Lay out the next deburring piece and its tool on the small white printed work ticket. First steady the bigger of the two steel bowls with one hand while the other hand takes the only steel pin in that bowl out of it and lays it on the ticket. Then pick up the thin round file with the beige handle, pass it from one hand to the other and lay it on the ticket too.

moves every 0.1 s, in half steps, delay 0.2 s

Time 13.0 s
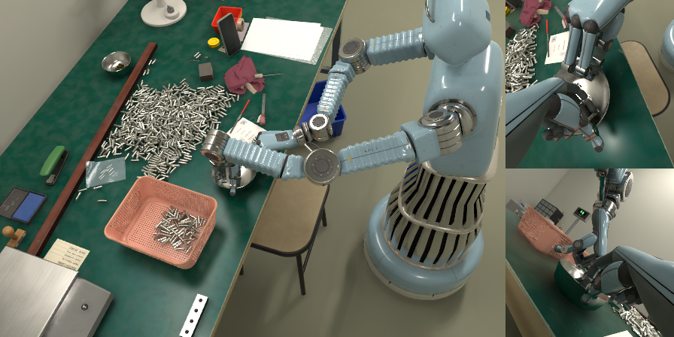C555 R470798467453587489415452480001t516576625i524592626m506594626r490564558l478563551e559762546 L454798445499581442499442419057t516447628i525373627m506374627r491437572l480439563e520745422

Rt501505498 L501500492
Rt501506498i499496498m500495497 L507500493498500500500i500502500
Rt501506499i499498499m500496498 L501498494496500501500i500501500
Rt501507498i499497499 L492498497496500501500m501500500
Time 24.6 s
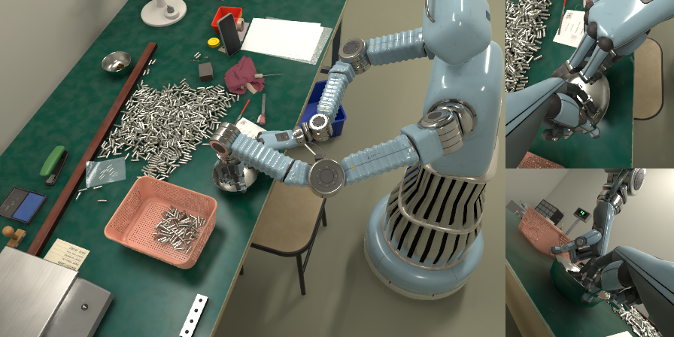C555 R470798467453587489415451480000t516577624i524592625m506596626r490564558l478563551e559762546 L461796444524574437526432431023t516424627i525378627m507392626r491437570l479439561e522746415

L499500504498500500500t500491496i500510499m499509499r500500496
Lt500496499i500506500m500505501l501500497
L500500502498500500500t500502501i500502500m500502501r499500496l501500497
Lt499504502m500500501r499500496l500500497
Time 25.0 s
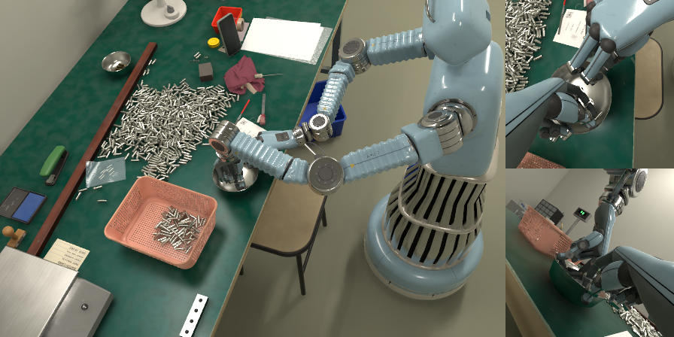C555 R470798467453587489415451480000t516577624i524591625m506596626r490564558l478563551e559762546 L460795445524573436526432432000t517410622i525389627m506403624r491438565l479439557e521746416

L502500500498500498500t499506502i500498500m500499501r499499497l500499497
Lr499498499l500499499
Lt499506503i501497501m501498502r500498501l501500501
Lr500499504l501501504
